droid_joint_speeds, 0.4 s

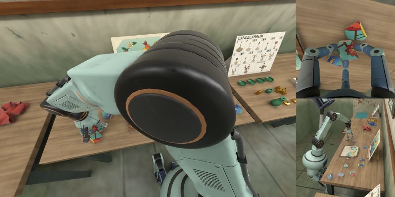R joints -57 23 96 -15 54 -4, 279 421 51, 6 -1 -100, 35 94 1, 48, tips 0 -32 146, 27 16 145, -27 16 145. Torso joints 172. Base. Head -10 55. Camera 51 197 561, 57 -10 -82, -17 -98 0

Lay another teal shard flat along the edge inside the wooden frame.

[0.34, -0.38, 0.55, -0.09, -0.26, -1.61, 0.77, 0.000, 0.000, 0.000, 0.000, 0.000, 0.000, 0.000, 0.000, 0.000, 0.000, 0.000, 0.000, 0.000, 0.00, 0.00]
